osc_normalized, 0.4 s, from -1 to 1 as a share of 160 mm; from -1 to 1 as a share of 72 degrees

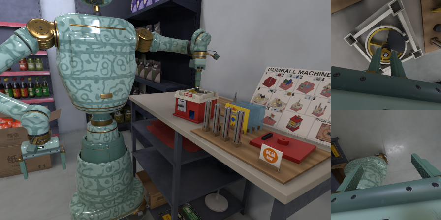R 359 -293 706, 0 0 -100, 0 -100 0, 110. L 379 397 997, -1 0 -100, 83 -55 -1, 21. Base. Camera 1113 -237 1143, -82 50 -29, 52 86 3

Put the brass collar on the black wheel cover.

[0.000, 0.000, 0.000, 0.000, 0.000, 0.000, -1.00, -0.002, 0.000, -0.064, 0.000, 0.000, 0.000, 0.99, 0.000, 0.000, 0.000]
